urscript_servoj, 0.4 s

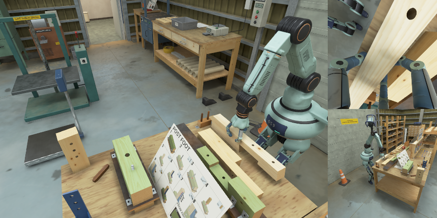R joints -2 24 123 -1 24 0, 381 16 75, 0 0 -100, 100 6 0, 54, tips 0 -46 147, 22 18 144, -23 18 144. Torso joints 260. Base. Camera 1049 596 845, -30 -75 -58, -92 39 -2
servoj([-0.0388, 0.4258, 2.1474, -0.0130, 0.4193, -0.0079])
rq_move(158)
set_thumb([0.000, -0.046, 0.147])
set_index([0.022, 0.018, 0.144])
set_middle([-0.023, 0.018, 0.144])
set_torso([0.260])
set_base([0.000, 0.000, 0.0000])

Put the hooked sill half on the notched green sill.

servoj([-0.0398, 0.2807, 2.1353, -0.0111, 0.5744, -0.0093])
rq_move(185)
set_thumb([0.000, -0.021, 0.141])
set_index([0.020, 0.000, 0.140])
set_middle([-0.021, 0.001, 0.141])
